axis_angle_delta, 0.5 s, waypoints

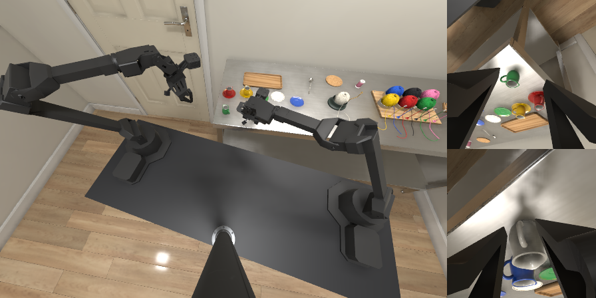R 343 19 39, 38 -10 -92, 25 97 0, 28. L 252 298 198, 24 -24 -94, 72 70 0, 42. Camera -148 19 665, 41 13 -90, 31 -95 0

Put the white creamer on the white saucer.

right position: 0.2 0.0 -0.7; gripper: 2.2
left position: 0.0 0.0 0.0; rotation: -0.63 -0.77 -0.11 0.2
